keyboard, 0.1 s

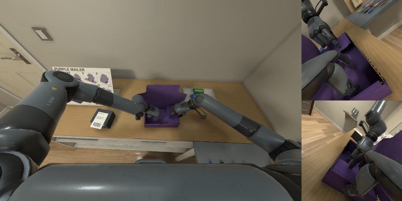R 175 646 323, -14 99 1, -99 -14 4, 30, tips 16 16 123, 27 81 125, 6 44 75, -13 41 67. L 27 692 323, 0 100 0, -100 0 0, 31, tips 17 -14 124, 27 -80 125, 6 -44 75, -13 -40 66. Base. Head 0 55. Camera 711, 0 82 58, 100 0 0

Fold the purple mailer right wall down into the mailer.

R> x9 thumb 0 6 -1 index 0 -5 -1 middle 0 0 -1 ring 0 1 -1 L> x2 thumb -1 1 0
